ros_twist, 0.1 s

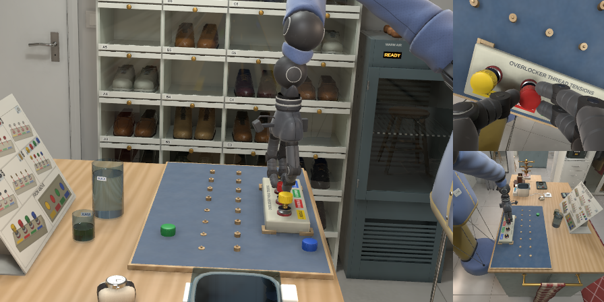R 523 -110 98, -1 -1 -100, 34 -94 0, 21, tips 0 -23 176, 15 19 178, -15 22 178. Camera 563 1376 610, 6 -96 -29, -100 -8 4

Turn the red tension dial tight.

twist: {linear: {x: 0.009, y: 0.005, z: 0.006}, angular: {x: 0.02, y: -0.08, z: -1.78}}
gripper: {position: 0.006}
thumb: {thumb_x: 0.000, thumb_y: 0.000, thumb_z: 0.000}
index: {index_x: 0.000, index_y: 0.000, index_z: 0.000}
middle: {middle_x: 0.000, middle_y: 0.000, middle_z: 0.000}
